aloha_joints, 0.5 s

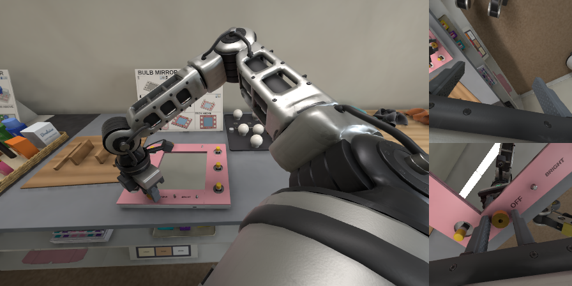R joints 109 30 -120 112 -81 65 157, 388 -107 49, 0 0 -100, -99 -16 0, 35. L joints 146 47 -96 104 138 -114 65, 292 199 396, 0 0 -100, 0 100 0, 110. Torso joints 342. Base. Head -48 39. Camera 98 -63 426, 52 -57 -63, -74 -68 0
[2.557, 0.826, -1.675, 1.810, 2.408, -1.984, 1.134, 1.00, 1.908, 0.528, -2.101, 1.961, -1.419, 1.140, 2.733, 0.32, 0.342, 0.000, 0.000, 0.000, -0.830, 0.688]

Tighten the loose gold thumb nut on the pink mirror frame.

[2.556, 0.827, -1.675, 1.811, 2.408, -1.984, 1.134, 1.00, 1.889, 0.530, -2.076, 1.953, -1.426, 1.167, 2.052, 0.32, 0.342, 0.000, 0.000, 0.000, -0.829, 0.688]
